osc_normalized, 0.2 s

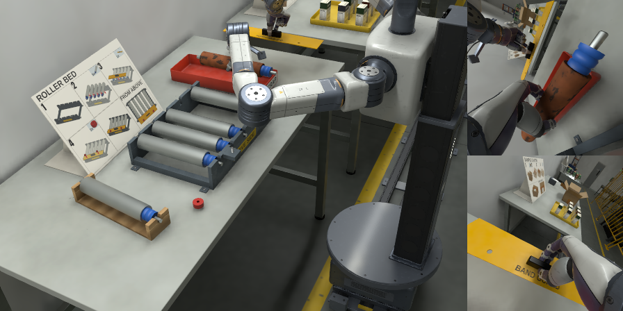R 596 -166 143, 20 1 -98, 6 -100 1, 9, tips 15 34 124, 24 58 125, 7 58 125, -10 43 56, -22 41 51. L 595 130 139, 49 3 -87, -7 100 0, 41, tips 16 -19 125, 24 -74 126, 6 -76 125, -10 -43 56, -22 -42 51. Base. Camera -339 1569 1032, 44 -66 -60, -85 -52 -5

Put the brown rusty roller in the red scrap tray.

[0.000, 0.000, 0.000, 0.000, 0.000, 0.000, 1.00, 0.000, 0.000, 0.000, 0.000, 0.000, 0.000, 0.000, 0.000, 0.000, 0.000, 0.000, 0.000, 0.000, 0.000, 0.000, 0.164, -0.225, -0.004, 0.003, -0.008, 0.017, 0.45, -0.001, 0.001, 0.006, 0.001, -0.005, 0.002, 0.000, -0.007, 0.000, 0.000, 0.000, 0.000, 0.000, 0.000, 0.000, 0.000, 0.000, 0.000]
